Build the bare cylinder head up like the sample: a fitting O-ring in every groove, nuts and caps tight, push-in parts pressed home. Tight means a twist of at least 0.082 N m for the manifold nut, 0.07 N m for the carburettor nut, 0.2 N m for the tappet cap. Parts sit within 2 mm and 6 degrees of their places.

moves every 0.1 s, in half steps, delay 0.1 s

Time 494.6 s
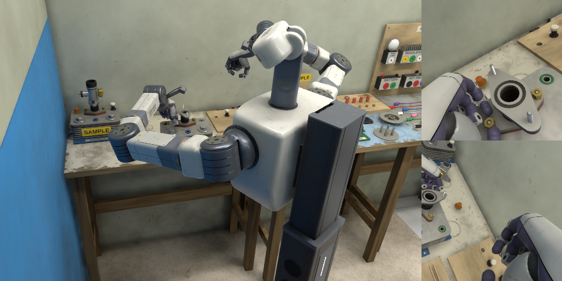C530 R530642621500600501423500563012t517528607i517566608m507544574r490540566l479539559e624628615 L470691612534594504511500401007t517469606i518437608m507457574r490460566l478461559e441651504

L498498500500478502500
L500498500500474500500
L500500498500470500500
L498502498500470500500
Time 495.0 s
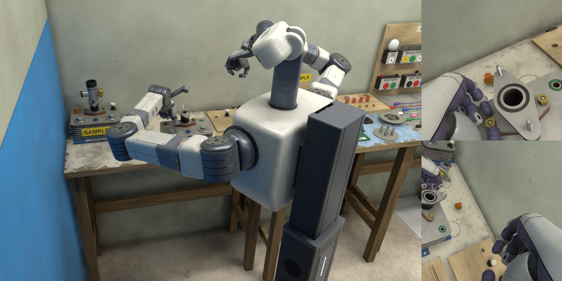C530 R530642621500600501423500563012t517528607i517566608m507544574r490540566l479539559e624628615 L469691612533594510527500404007t517469606i518437608m507457574r490460566l478461559e440650503

L498500498500474500500
L500500500500480500500
L502500500500486500500t500495500i500505500
hold
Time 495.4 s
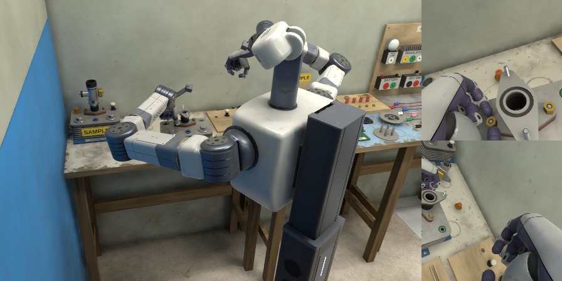C530 R530642621500600501423500563012t517528607i517566608m507544574r490540566l479539559e624628615 L469691612530594515543501410007t517469606i518437608m507457574r490460566l478461559e440649502

Li500505500
Lt501502500i501505500
Li500501499
L500502502500502500500t501494496i501507496m500500499r500500499l501500499
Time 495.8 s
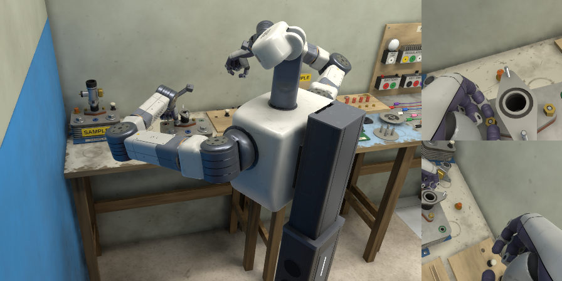C530 R530642621500600501423500563012t517528607i517566608m507544574r490540566l479539559e624628615 L469691612530594516545501410003t518467607i518442609m507457574r490460566l478461559e440649503

L500500500500506500500t502486492i503513491m500500497r500500497l501500497
L500500500500516500500t502481489i504517489
L500500500500528500500m500500497r500500497
L500500500500536500500t502481489i504518488m500500497r500500497l501500498e501494504
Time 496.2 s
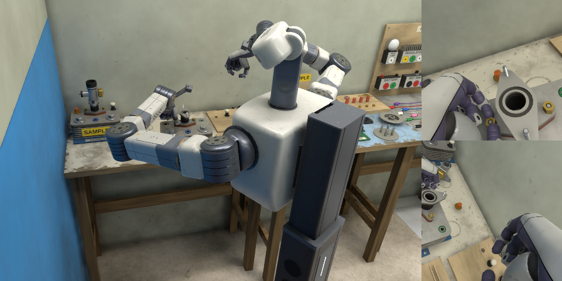C530 R530642621500600501423500563012t517528607i517566608m507544574r490540566l479539559e624628615 L469691612531594513538501407001t519466606i518443607m507457571r490460563l479461557e440650503

L502500502500536500500m500500497l501499498
L502500500500524500500t500481488m500500497r500500497l500499498
L502500500500512500500m500500497r500500497l500500498
L502500500500504500500
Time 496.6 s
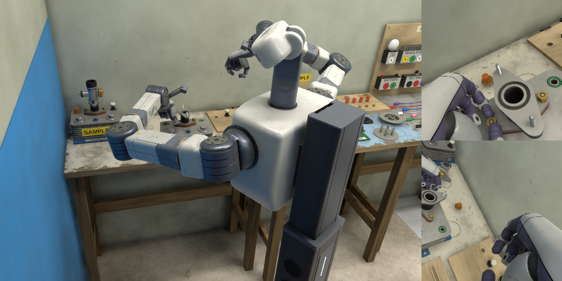C530 R529642621500600501423500563012t517528607i517566608m507544574r490540566l479539559e624628615 L469691612533594506518500402001t521466607i518443608m507456567r490460560l479460554e440649504

Lm500500497r500499498l500499498
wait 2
Lt499490495i502510495
Lt500499500i500501500m500500501r500501501l500501501
Lt500502500i500498500
Lt500505500i499496500
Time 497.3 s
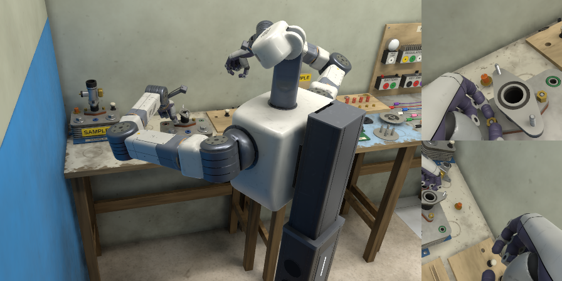C530 R530642621500600501423500563012t517528607i517566608m507544574r490540566l479539559e624627615 L469691612533594506518501402001t520466607i518443608m507457564r491460558l479459552e440649504

hold
L500500500
Lt499500500i500498500m500500504r500500503l500500502
Lt498499500i500498500m500500506l500500503
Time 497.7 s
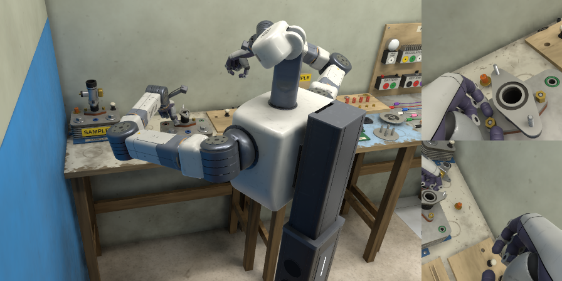C530 R530642621500600501423500563012t517528607i517566608m507544574r490540566l479539559e624628615 L469691612533594506517500402008t520470607i518439608m507456565r491460559l478460553e441649504

Lm500500506l500500503
Lt498499500m499500505r500500502l500500503
Lr500500502
hold
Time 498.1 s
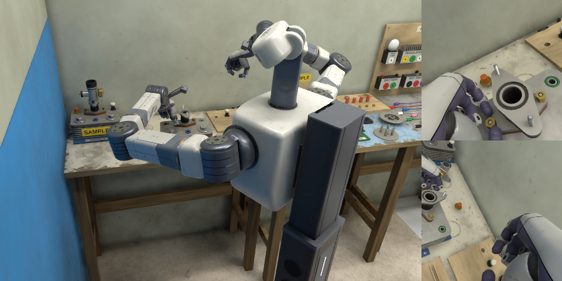C530 R530642621500600501423500563012t517528607i517566608m507544574r490540566l479539559e624628615 L469691612533594506517500402008t518469607i518437608m507457572r491460562l478460557e441649504

L498494500m500500501r500500502l500500501
L496484499r499499503l501501502
L494476499
L494474497
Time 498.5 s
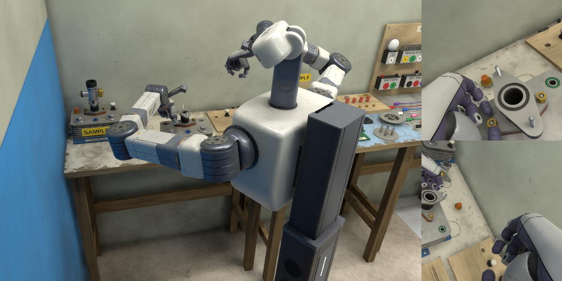C530 R530642621500600501423500563012t517528607i517566608m507544574r490540566l479539559e624627615 L469689612533594506518500402007t518469607i518437608m506457574r490460565l479461559e440648503

L494480499
L496488499
hold
hold
